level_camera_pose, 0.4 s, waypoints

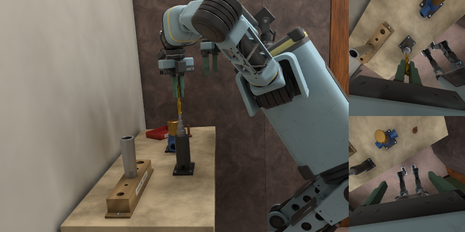R 148 117 1338, 0 100 0, 41 0 91, 110. L 1 164 1070, 0 100 -1, 91 1 42, 11. Base. Camera 445, -2 22 98, 100 8 0
R537529584500600500541500591110 L500541517500600499591501542011 B500500500

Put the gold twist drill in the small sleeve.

L500542517500600499565501576000
